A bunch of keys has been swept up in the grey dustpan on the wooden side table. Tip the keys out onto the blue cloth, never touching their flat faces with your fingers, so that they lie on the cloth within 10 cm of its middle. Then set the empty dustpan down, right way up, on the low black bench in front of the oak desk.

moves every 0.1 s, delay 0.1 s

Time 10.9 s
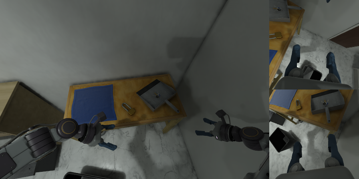C557 R583644289452577542570505572070e588549269 L481625271573569502523479405072e419552222

R491533540499504497500
R489537545499504497500
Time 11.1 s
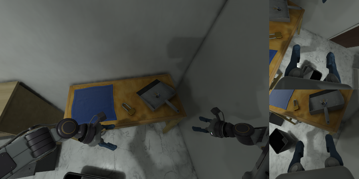C557 R582649294453578542571505571055e588552271 L481625271573569502523479405072e419552222

R489539547500504497500
R489539547500505497500
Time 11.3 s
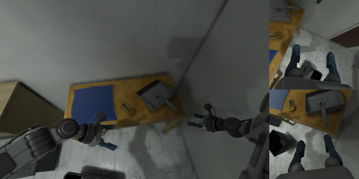C557 R580655302455579542572504569052e587556275 L481625271573569502523479405072e419552221

R489539547500505497500
R489539547500505496500e486535519
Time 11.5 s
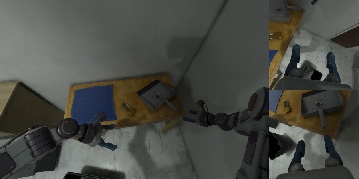C557 R578662310458580543574503567052e586562278 L481625271573569502523479405072e419552221

R489539546500505496500e485535517
R490533540500504497500e486533514
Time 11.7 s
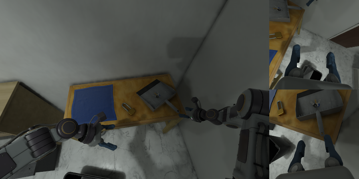C557 R576669318460581544576502566052e584568281 L481625271573569502523479405072e419552221

R492526531500503498500
R496515519
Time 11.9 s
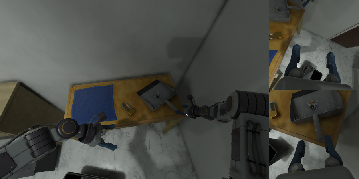C557 R574675325462581544577501564052e582574284 L481625271572569502523479405072e419552221

R498507509500501499500
hold
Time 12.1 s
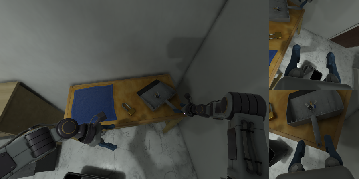C557 R574677328463582545578500563052e581577285 L481625271573569502523479405072e419552221

hold
hold
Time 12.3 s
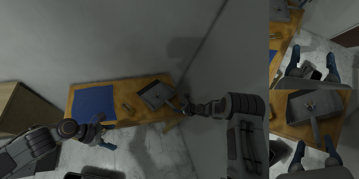C557 R574677328464582545578500563052e581578285 L481625271573569502523479405072e419552222

R495508508
R490517517
R485525524500501500500
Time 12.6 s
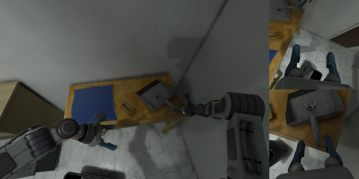C557 R573678329464582545578500563052e580578285 L481625271573569502523479405072e419552222

R483528526
R484531524
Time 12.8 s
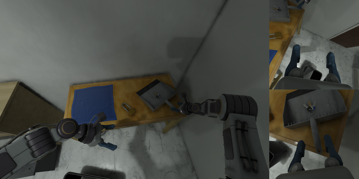C557 R570683334464582545578500563052e578586286 L481625271573569502523479405072e419552221

R486531521
R489526516
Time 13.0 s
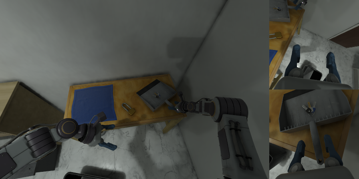C557 R568687337464582544578500563052e578589287 L481625271573569502523479405072e419552221

R492519511
R495511506
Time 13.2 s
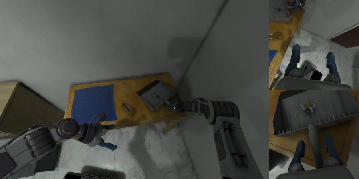C557 R565693340464582545578500562052e577597286 L481625271573569502523479405072e419552222

hold
hold
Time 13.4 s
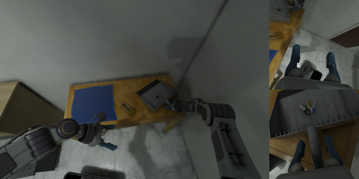C557 R564694341464582545578500562052e576599286 L481625271573569502523479405072e419552222

hold
R500500500500500500460
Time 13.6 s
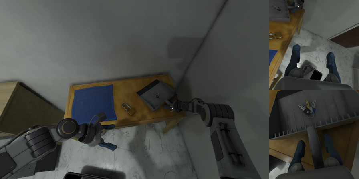C557 R564695341464582545578500562052e576599286 L481625271573569502523479405072e419552222

R500500500500500500460
R500500500500500500460
hold
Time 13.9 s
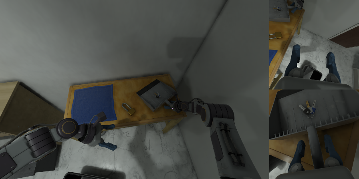C557 R564695341464582545578500562052e576599286 L481625271573569502523479405072e419552222

R500500500500500500460
R500500500500500500462
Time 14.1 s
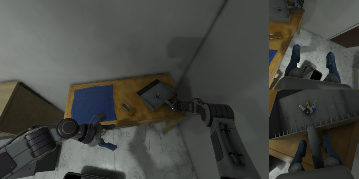C557 R564695341464582545578500562038e576599286 L481625271573569502523479405072e419552222

hold
hold
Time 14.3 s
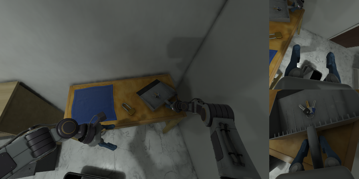C557 R564695341464582545578500562022e576599286 L481625271573569502523479405072e419552222

hold
hold
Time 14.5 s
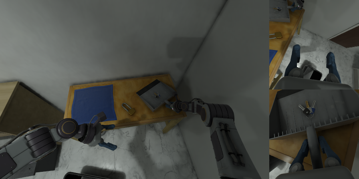C557 R564695341464582545578500562022e576599286 L481625271573569502523479405072e419552222

R500498500
R500491500501500500500
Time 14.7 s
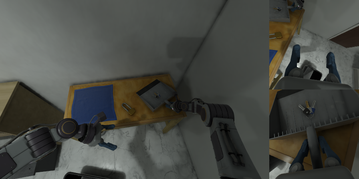C557 R564695341464582545578500562021e576599286 L481625271573569502523479405072e419552222

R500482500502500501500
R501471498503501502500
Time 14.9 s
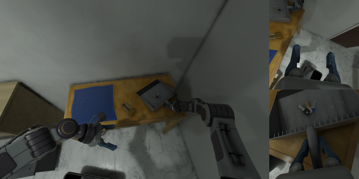C557 R564694341464582545578500562021e576598286 L481625271573569502523479405072e419552222

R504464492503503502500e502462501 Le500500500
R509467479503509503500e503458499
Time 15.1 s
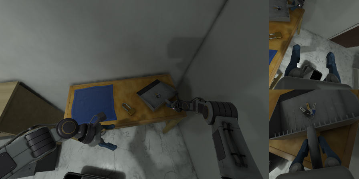C557 R565690341464581546578500562021e576594287 L481625271573569502523479405072e419552222

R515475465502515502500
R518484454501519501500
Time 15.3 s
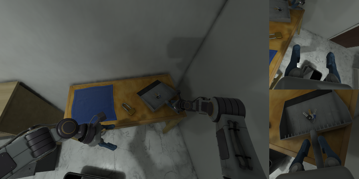C557 R566684339465580549581499559022e577586287 L481625271573569502522479405072e419552221

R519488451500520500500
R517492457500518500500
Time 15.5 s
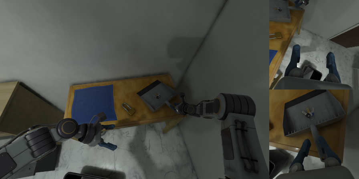C557 R569680332469579554587500550016e578580286 L481625271573569502522479405072e419552222

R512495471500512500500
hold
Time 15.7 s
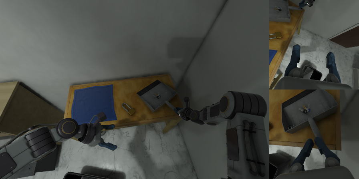C557 R572679324476579557592499540000e580576285 L481625271573569502522479405072e419552222

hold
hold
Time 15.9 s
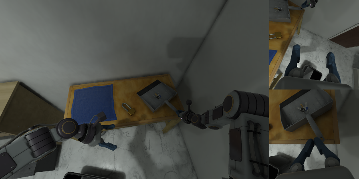C557 R573678320478579558594499535000e582575284 L481625271573569502523479405072e419552222

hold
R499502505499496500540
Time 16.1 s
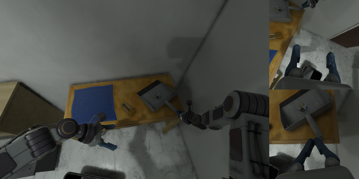C557 R573678320479579558594500535000e582575284 L481625271573569502523479405072e419552222

R497503512499492499540
R496505517498489499540
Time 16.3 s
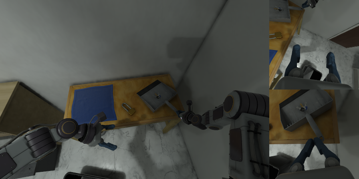C557 R573678321478579558593500536000e582575284 L481625271573569502523479405072e419552222

R495505520498487499540
R495506520498486499540
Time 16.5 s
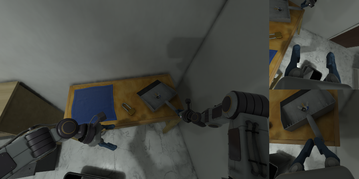C557 R573679323475579555591499542004e581576285 L481625271573569502523479405072e419552222

R495507521498486499540
R494510521498487499500
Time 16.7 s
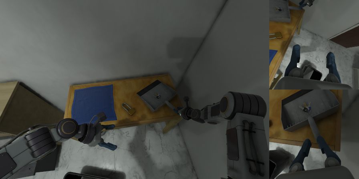C557 R572680327471580552587499549021e580578285 L481625271573569502523479405072e419552222

R492513520498489500500
R491518519499493500500
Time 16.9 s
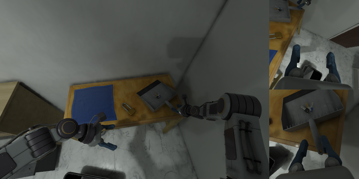C557 R570682331467581548582500557043e580583286 L481625271573569502523479405072e419552222

R490521517500496500500
R490524515
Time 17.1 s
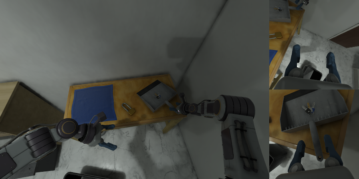C557 R569685334465582546579500561052e579588286 L481625271573569502523479405072e419552221

R490525514
R491521512
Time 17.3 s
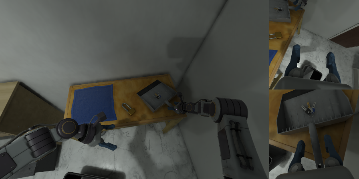C557 R567690337464582545579500562052e578593286 L481625271573569502523479405072e419552222

R494516508
R497509505
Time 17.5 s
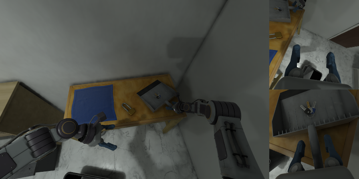C557 R566693339464582545579500562052e578595286 L481625271573569502523479405072e419552222

hold
hold
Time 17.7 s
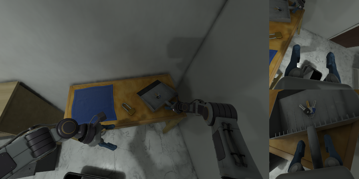C557 R565695340464582546579500562052e577598286 L481625271573569502523479405072e419552222

hold
hold
R500500500500500500460
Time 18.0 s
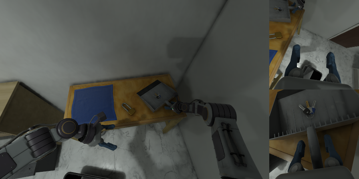C557 R565695340464581546579500561052e577598286 L481625271573569502523479405072e419552222

R500500500500500500460
R500500500500500500460
hold
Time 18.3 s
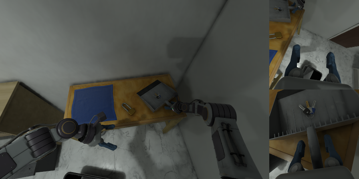C557 R565695340464582546579500561051e577598286 L481625271573569502523479405072e419552222

R500500500500500500460
R500500500500500500463
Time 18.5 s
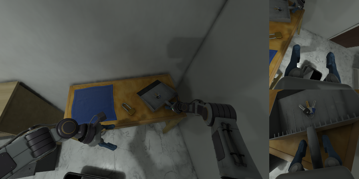C557 R565695340464581546579500561037e577598286 L481625271573569502523479405072e419552222

hold
hold
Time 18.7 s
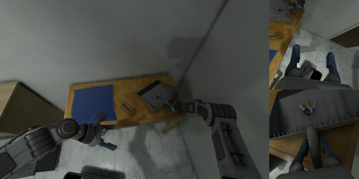C557 R565695340464582546579500561022e577598286 L481625271573569502523479405072e419552222

hold
hold
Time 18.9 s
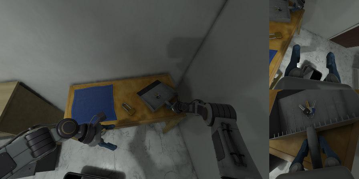C557 R565695340464582546579500561022e577598286 L481625271573569502523479405072e419552222

R500495500
R500487500
